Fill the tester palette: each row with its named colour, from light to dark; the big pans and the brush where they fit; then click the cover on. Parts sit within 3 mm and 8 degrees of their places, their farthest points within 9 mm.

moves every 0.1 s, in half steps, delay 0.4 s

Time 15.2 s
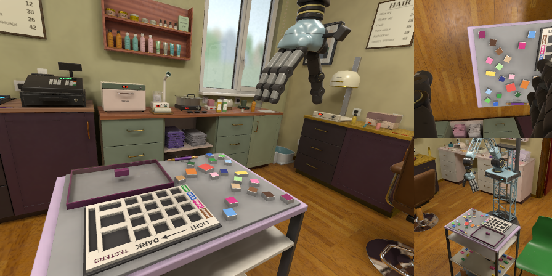C517 R559505384500600501407500462153t500408676i530590678m500590678r470590678e626378309

hold
B504500505
B515500518
B529501535
R495504502 B540502549
R495502498 B546502557
B548503558
R500498500 B545502555
B537502544
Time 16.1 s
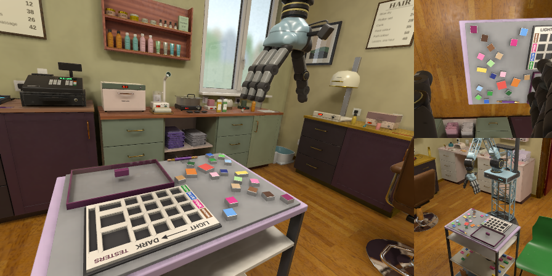C517 R541506383499600501411500454153t500408676i530590678m500590678r470590678e615378316

B525501530
R504498498 B511500513
R505498502
hold
hold
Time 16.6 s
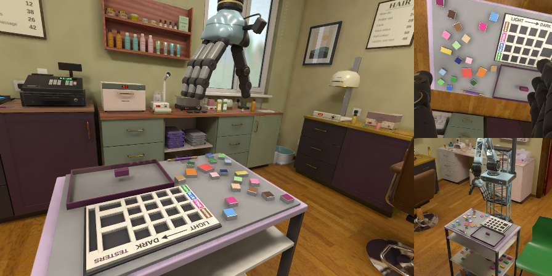C517 R507506379500600501421500438153t500408676i530590678m500590678r470590678e591378325

hold
Ri500502499r500502499
Ri500511495r500511495
Ri500517491r500517491
Ri500523487r500523487
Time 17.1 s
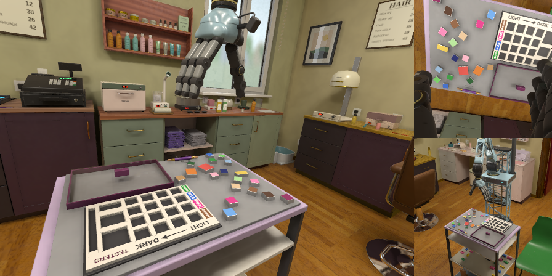C517 R506506379500600501421500438153t500408676i530590678m500590678r470590678e591378326

Ri500521487r500521487
Ri500518487r500518487
Ri500511491r500511491
hold
hold
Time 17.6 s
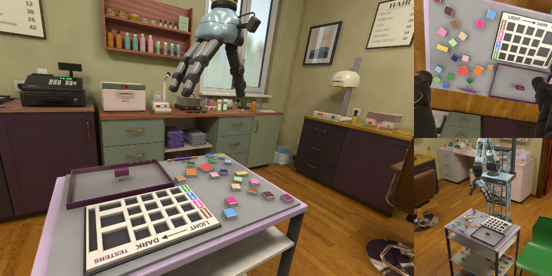C517 R507505379500600501421500438153t500407676i530614666m500590678r470614666e591378326

R503510501t500504500m500497500
R505522502500502500500t500507500m500493500
R508538503500510500500t500510500m500490500
R509550500500522500500t500510500m500490500
R512560501501538502500t500510499m500490499
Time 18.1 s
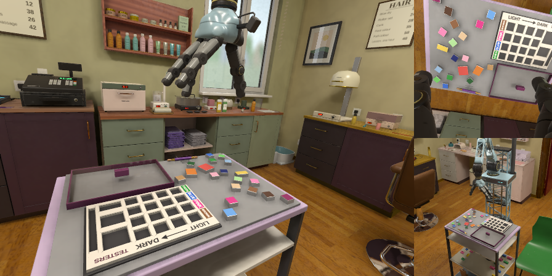C517 R507506379499600501421500438153t500407676i530624657m500590678r470624657e591378326

R512566503502550504500t500508499m500490499
R514568502503558503500t500507500m500489500
R513568501503560501500t500506500m500489500
R512566501502560504500t500507500m500489500
R512566503502562504500t500507500m500489500
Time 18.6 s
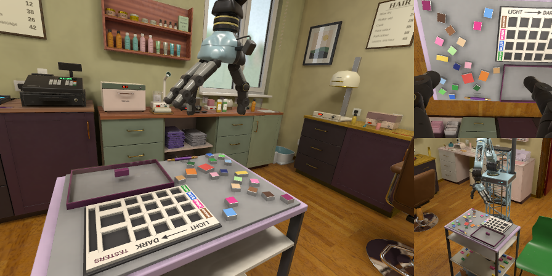C517 R509518380499600501410499457130t500422676i530625657m500575678r470625657e588381328

R514568502502562504500t500508500m500489500
R512568501503562503500t500508499m500488500
R513568501503562501500t500509500m500488498
R513566501501560502500t500509500m500488493
R512566503502560504500t500509500m500488488
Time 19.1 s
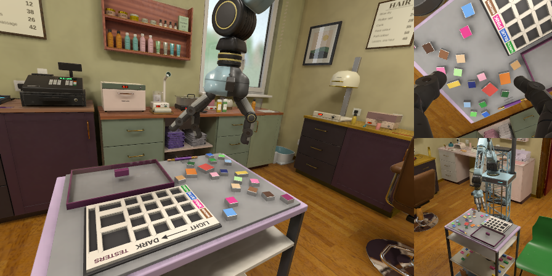C517 R512539381497600503402497519102t500432676i530625657m500557678r470625657e577386329

R512568503503562503500t500509500m500489485
R512568501503562503500t500509500m500490489
R513564501503560503500t500509497m500491494
R528548505502560504500t500511492m500490498
R543530509501560502500t500512487m500494499
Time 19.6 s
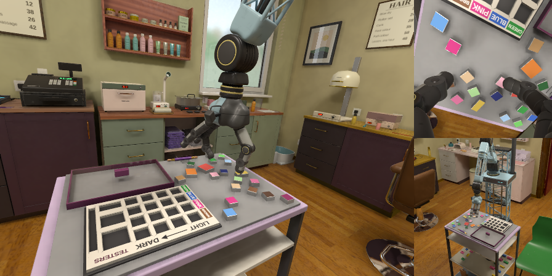C517 R516555381497600505425494566073t500443676i530625657m500539669r470625657e567393330

R549514511501556502500t500511484m500495499
R544508511503548501500t500510489
R529508507503534501500t500509494
R516510502501520502500t500507498m500499500
R507506501500510500500t500506500
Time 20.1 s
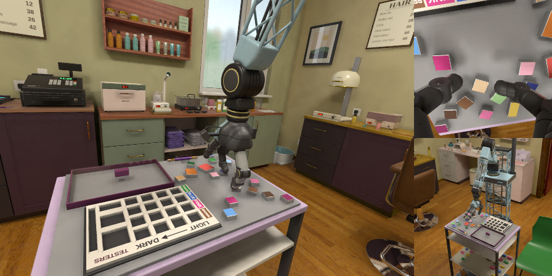C517 R523569383499600507474493596044t500459667i530625657m500526660r470625657e557400329

Rt500505500
hold
Rt500502500
R501502502
R499516503
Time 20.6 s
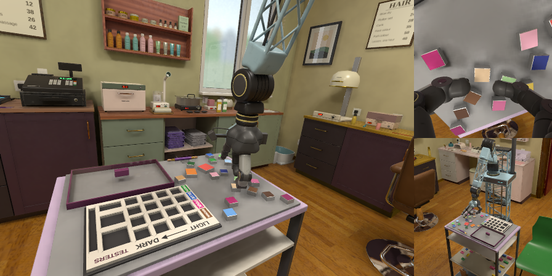C517 R529570384500600508497492600029t500471658i530625657m500524660r470625657e556401329

R497530503
R496532502
R499524498
R501512497
hold
hold
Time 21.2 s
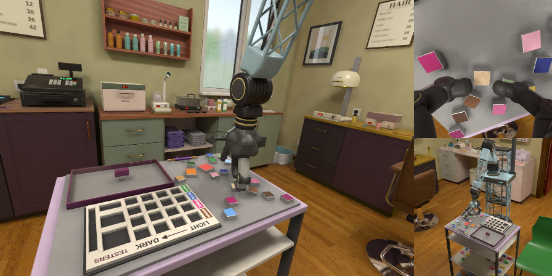C517 R528574385500600508497492600028t500473658i530625657m500524660r470625657e555404331

Rt500501500m500499500
Rt500504500m500495500
Rt500505500
Rm500495500
Rt500501500m500500501
Rt500500499i500499501m500497499r500499501
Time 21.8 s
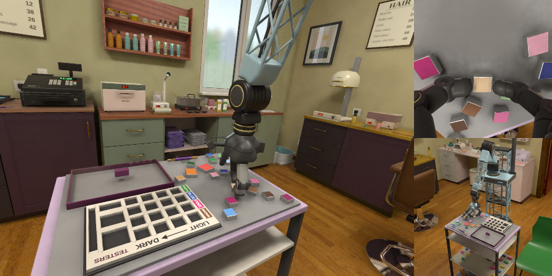C517 R528577385500600509497492600027t500473658i530625657m500523660r470625657e554406332

R500498500t500501498i500493506m500495497r500493506
R500486500
R496472495t500503499i500492506m500495498r500492506
R481462478500494500500i500492506r500492506
R466462458500486500500i500492506r500492506
R453472442500480500500i500492505r500492505
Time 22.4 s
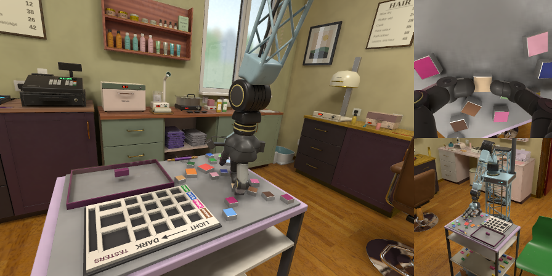C517 R528577385500600508497492600021t500476658i530623658m500520660r470623658e554406332

R445486430500476500500i500492505r500492505
R441496426500474500500i500492505r500492505
R440498424499474498500i500492504r500492504
R440500424497474499500
R441502426498474501500
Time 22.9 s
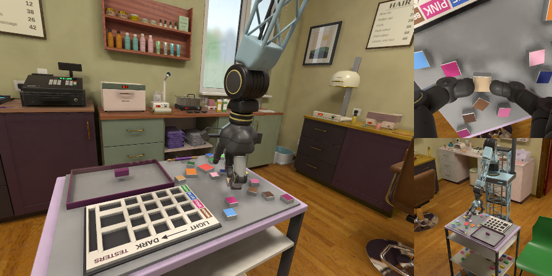C517 R522568377499600509488491599021t500476658i530611668m500520660r470611668e555400323

R448504436498476501500
R456504445498476501500
R471508465500480500500
R486510482500486500500
R494506492
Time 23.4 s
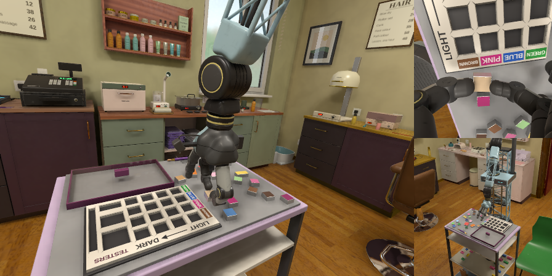C517 R506568356497600508464492593020t500476658i530600673m500520660r470600673e549399311

hold
hold
hold
R498510501
R496518500t500502499i500502499m500496498r500502499
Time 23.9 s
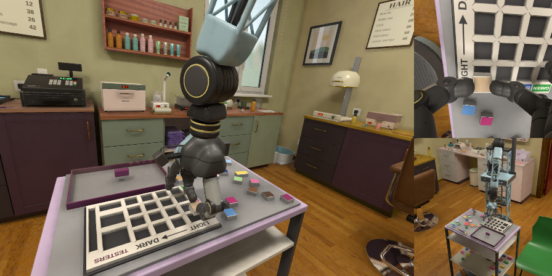C517 R499570347497600507450492586020t500476658i530600673m500520660r470600673e546401308

R496522502i500505498r500505498
R498518501i500507497m500497499r500507497
R500512500i500507496r500507496
R500508500t500501500i500506497r500506497
Ri500505497r500505497
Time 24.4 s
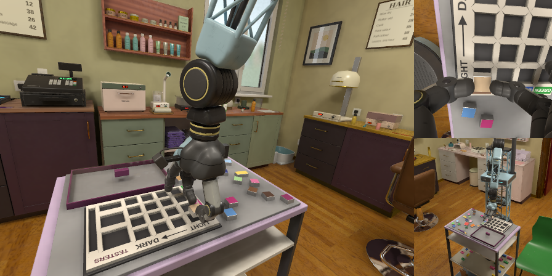C517 R498572347497600507450493586021t500476658i530601673m500520660r470601673e545403309

Ri500504497r500504497
Ri500503498m500498499r500503498
Ri500503498r500503498
Ri500501499m500499499r500501499
Rt500501500i500499501m500499500r500499501
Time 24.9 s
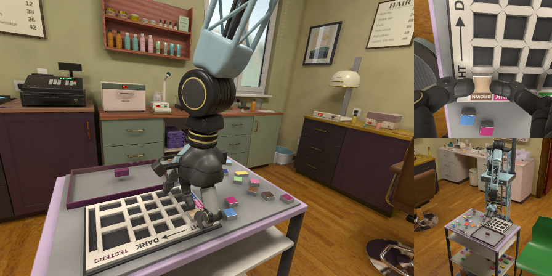C517 R498575347496600507450492586021t500476658i530611668m500519660r470611668e544404310

Rt500499500i500498501m500501500r500498501
hold
Rt500498500m500502500
Rt500498500i500501499m500503500r500501499
Rt500498500i500507495m500504500r500507495
Rt500499500i500510493r500510493
Ri500510493r500510492
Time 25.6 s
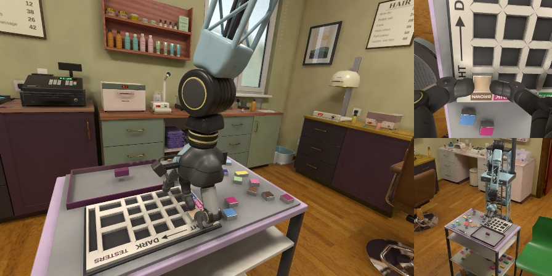C517 R498575347496600507450492587021t500475658i530611667m500520660r470611667e544404310

Ri500507494r500507494
R501498502
R500486504i500502498
R496472515
R488470542i500503497r500501499
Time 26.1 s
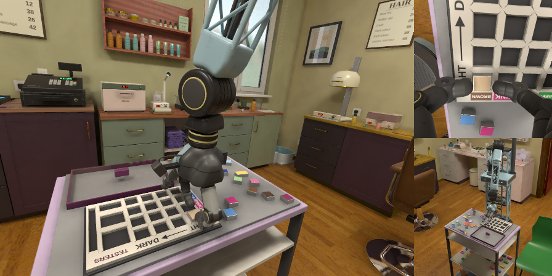C517 R498575347496600507450492587027t500473658i530622659m500524660r470621660e544404310

R480478572497498499500i500505496
R474488595495496498500
R470494605495494498500e496534561
R470500610495494498500e493542562
R471502607497494497500e495546563
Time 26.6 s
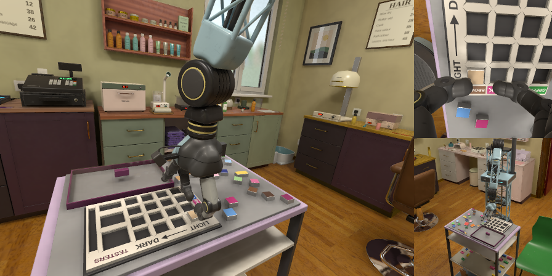C517 R497570351496600507450492586028t500473658i530621660m500524660r470624657e546402311

R475504596497496499500e498544560
R478504578496496500500
R485508550497496499500
R491510528
R496506511500498500500
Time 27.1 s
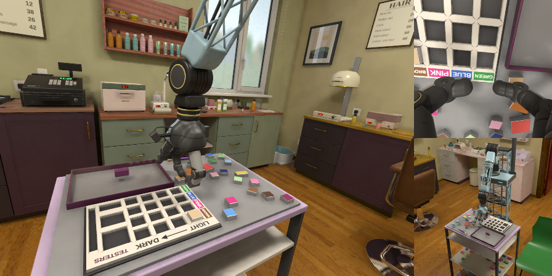C517 R489569379499600502446498584028t500473658i530623658m500524660r470624657e545412327

R499502503
hold
R502500499
hold
hold
